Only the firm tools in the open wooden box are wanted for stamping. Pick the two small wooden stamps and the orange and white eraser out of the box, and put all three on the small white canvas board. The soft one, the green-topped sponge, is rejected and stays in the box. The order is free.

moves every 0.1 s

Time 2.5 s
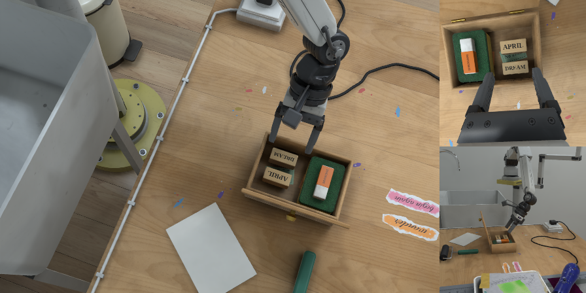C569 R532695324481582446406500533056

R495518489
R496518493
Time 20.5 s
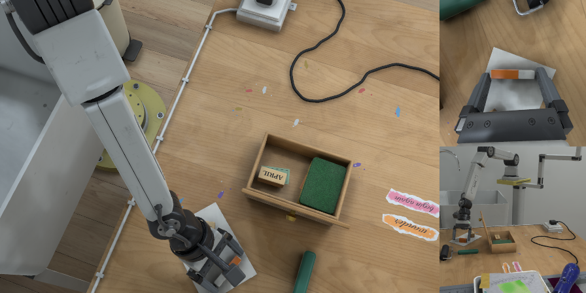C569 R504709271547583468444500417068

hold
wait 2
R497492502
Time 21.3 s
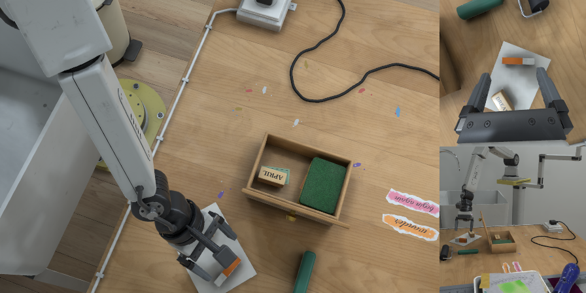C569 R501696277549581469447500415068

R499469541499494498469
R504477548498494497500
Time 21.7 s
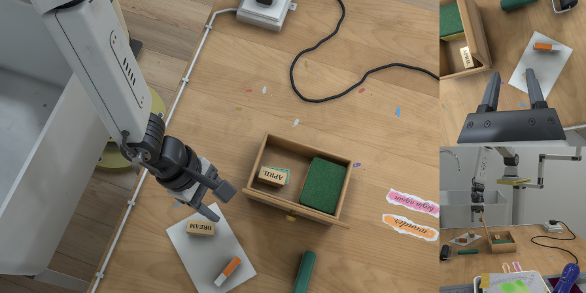C569 R502687298555578472455500411037

R517494549499493497500
R527501541499493497500
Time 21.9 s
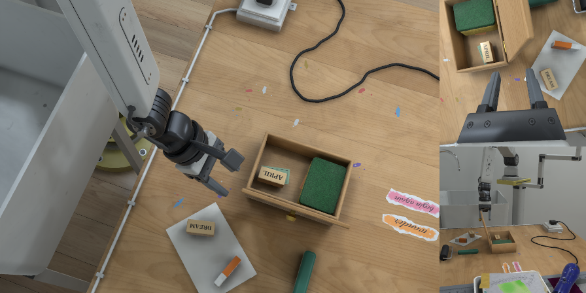C569 R506686308558577474459500409037

R537509530499494497500
R541517516499494498500
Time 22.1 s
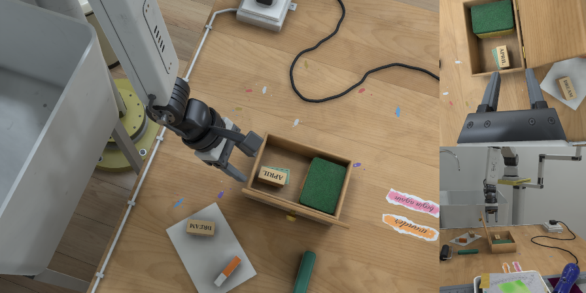C569 R515688313561575476463500407037

R538522506499494498500
R527521500499496498500
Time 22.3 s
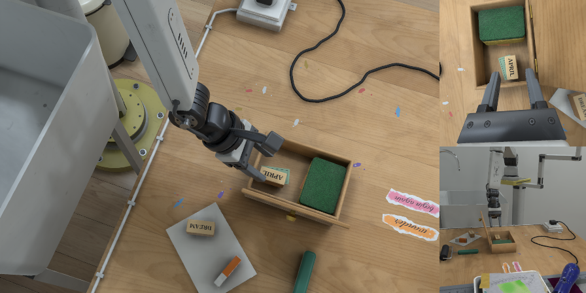C569 R522693314563575478467500405037

R516516499500497498500
R507508499
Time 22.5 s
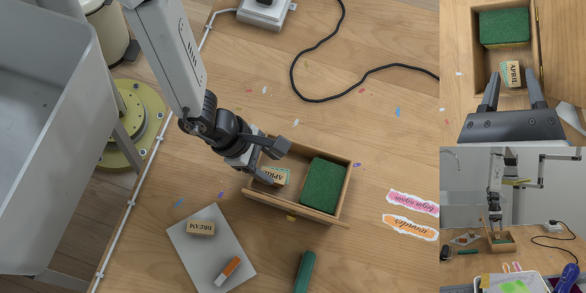C569 R525696313564574479469500405037

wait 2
R500500500
hold
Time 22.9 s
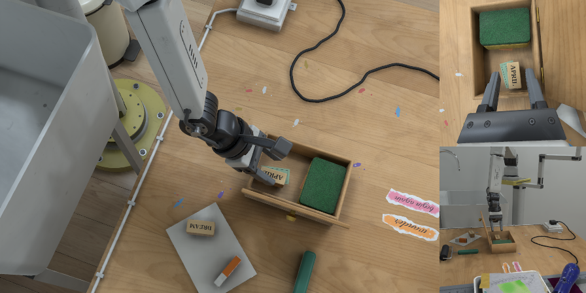C569 R525696313564574479469500405037

R502504499500500500494
R505510497
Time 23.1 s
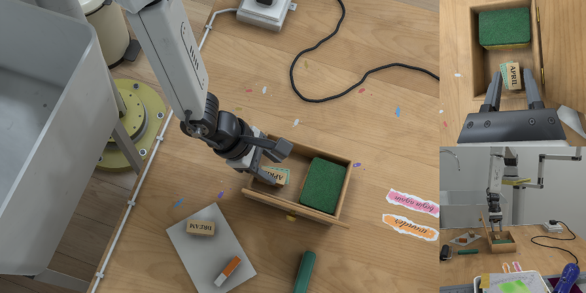C569 R526697313564574479469500405031

R507515497
R505517497
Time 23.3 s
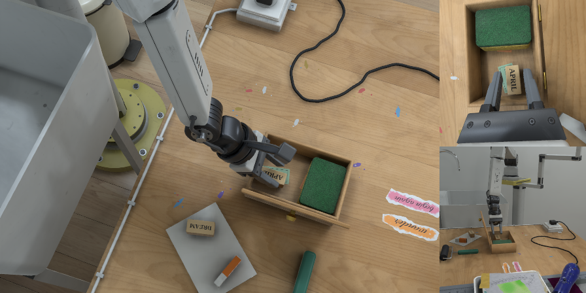C569 R527701312564574479469500405031

R503517498
R501515499
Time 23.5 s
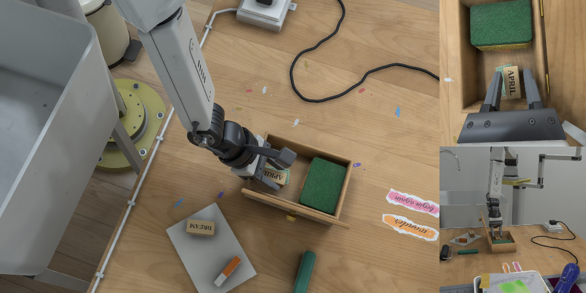C569 R528704312564574479469500405031

R501511500
R501507500
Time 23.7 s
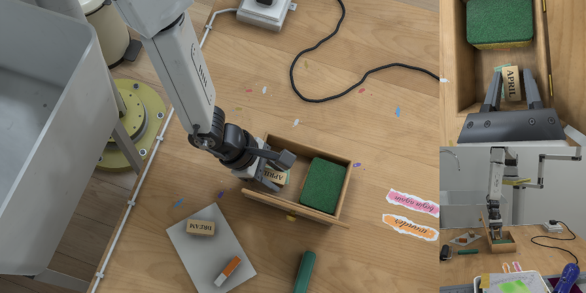C569 R528706312564574479469500405031

R500504500
hold
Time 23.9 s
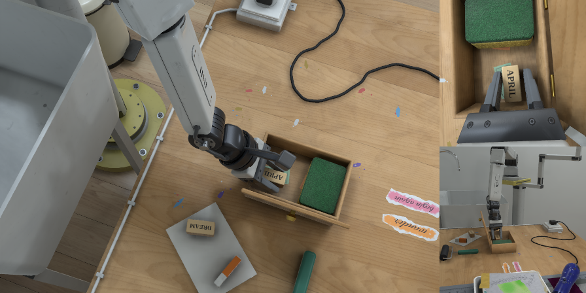C569 R528707312564574479469500405031

hold
R500500500500500500483
hold
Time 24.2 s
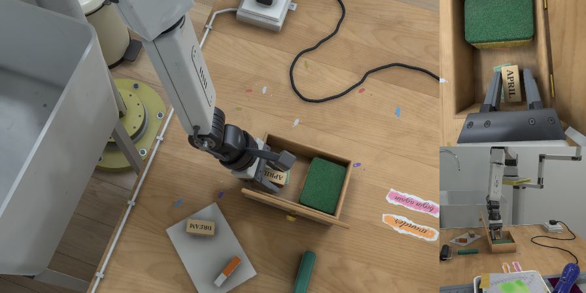C569 R528707312564574479469500405025

hold
hold
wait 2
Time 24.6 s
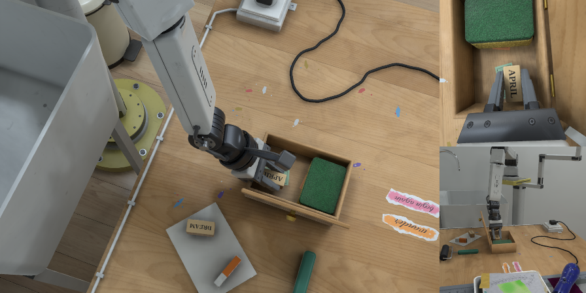C569 R528707312564574479469500405024

R500492500
R500481500
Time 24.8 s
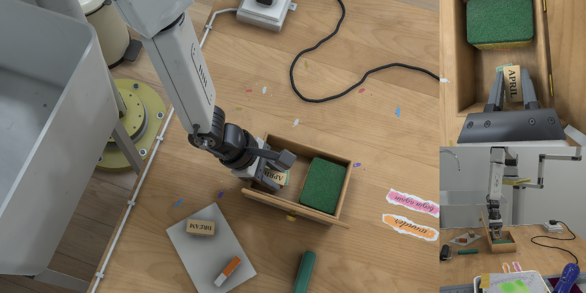C569 R528705312564574479469500405024

R500466500
R498456499
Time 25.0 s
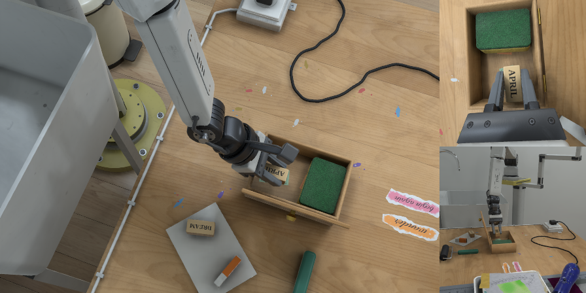C569 R528697312564574479469500405024

R488453499500503500500
R475457498500506500500
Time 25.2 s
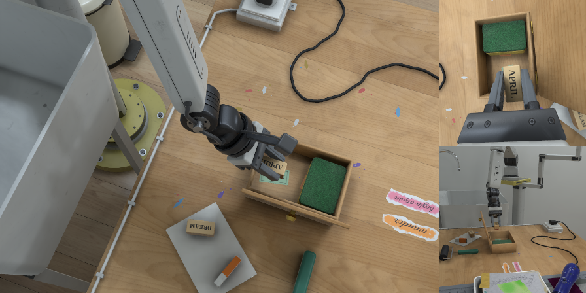C569 R524687312564574477466500406024

R461468496500508500500
R452480491500509500500
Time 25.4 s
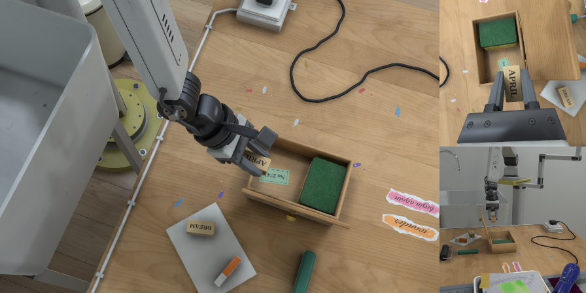C569 R515681311562574473461500408024

R453494479500509500500
R459504466500510501500
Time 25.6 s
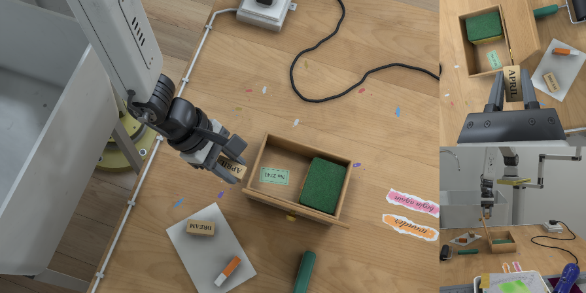C569 R506680305560574469455500411024

R470512455500510501500
R480517450500509500500
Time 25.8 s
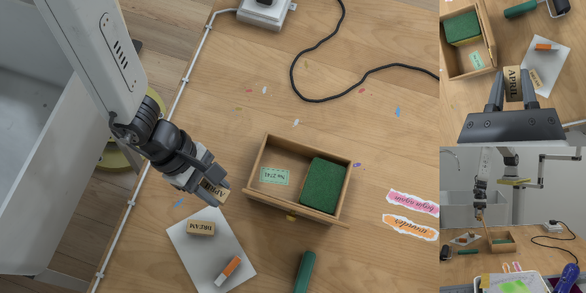C569 R500683295558574465448500414024

R487523448500509500500
R489528451500510500500
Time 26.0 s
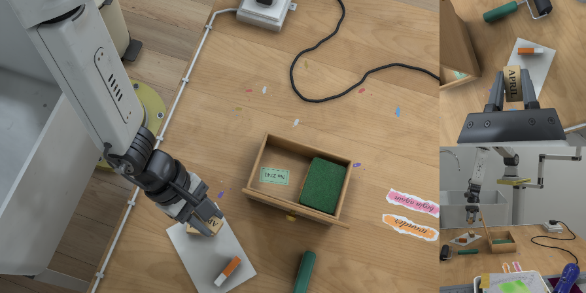C569 R498688285555574462443500418024

R492533461500509500500
R494534472499508500500
